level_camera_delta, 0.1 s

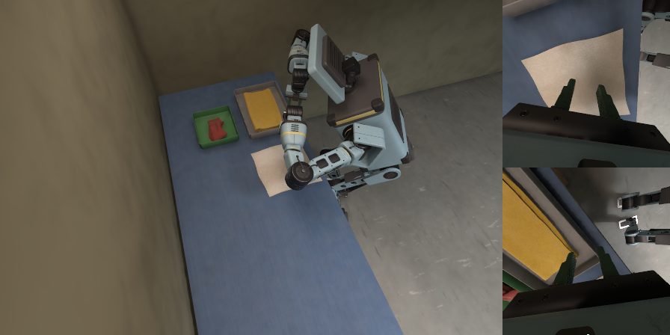R 187 1258 1239, -7 100 1, 98 7 -19, 40. L 142 1260 990, -5 100 0, 98 5 -18, 40. Base. Camera 2179, -3 83 55, 100 4 0

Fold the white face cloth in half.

R500500500500500500500 L500500500 B499500505
